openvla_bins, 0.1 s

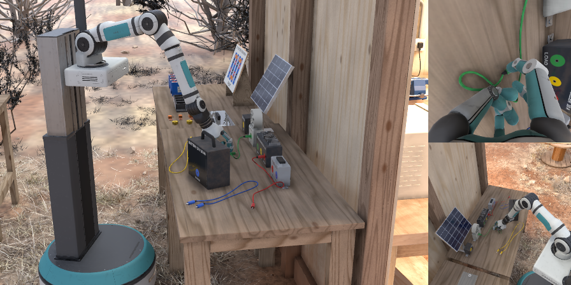R 44 39 2509, 49 78 39, 46 14 -88, 46, tips 0 32 90, 33 -11 147, 20 28 147, -16 22 108, 18 6 106. Base. Camera 897, -1 -94 -33

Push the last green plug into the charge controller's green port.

129 131 130 128 128 128 70 128 128 128 128 128 128 128 128 128 128 128 128 128 128 128 128 128 128
